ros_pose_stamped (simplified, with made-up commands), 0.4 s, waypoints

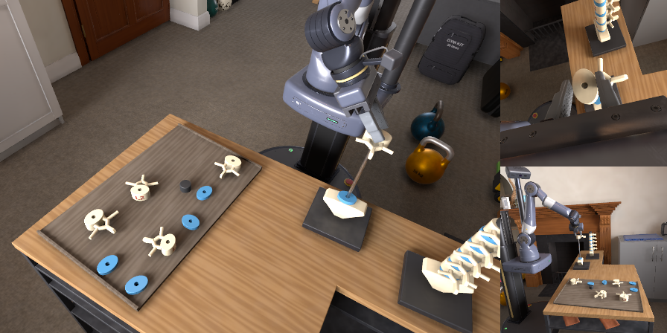R 396 245 301, -12 67 -74, 98 18 0, 36. Base. Camera 988 310 716, -59 -35 -73, -59 80 9
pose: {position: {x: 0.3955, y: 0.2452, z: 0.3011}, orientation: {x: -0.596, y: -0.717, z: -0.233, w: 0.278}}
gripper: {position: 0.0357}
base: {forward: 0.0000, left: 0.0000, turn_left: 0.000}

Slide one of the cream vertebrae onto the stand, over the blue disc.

pose: {position: {x: 0.3955, y: 0.2448, z: 0.1800}, orientation: {x: -0.596, y: -0.716, z: -0.234, w: 0.278}}
gripper: {position: 0.0006}
base: {forward: -0.0002, left: 0.0002, turn_left: 0.000}
